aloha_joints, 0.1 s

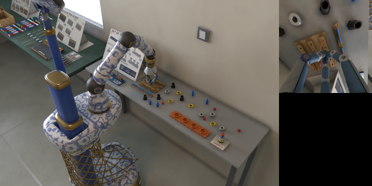R joints 24 37 25 107 -23 41 -116, 508 -41 851, 0 0 -100, -63 77 0, 0, tips 0 -7 145, 6 4 146, -6 3 146. Torso joints 516. Base. Camera -623 -1099 2099, 52 55 -66, 70 -72 -4
[0.426, 0.643, 0.431, 1.871, -0.401, 0.712, -2.022, 0.00, 0.000, -0.007, 0.145, 0.006, 0.004, 0.146, -0.006, 0.003, 0.146, 0.516, 0.000, 0.000, 0.000]

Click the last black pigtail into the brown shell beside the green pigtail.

[0.458, 0.571, 0.471, 1.854, -0.356, 0.800, -2.056, 0.00, 0.000, -0.001, 0.142, -0.004, -0.002, 0.140, 0.003, -0.002, 0.140, 0.516, 0.000, 0.000, 0.000]
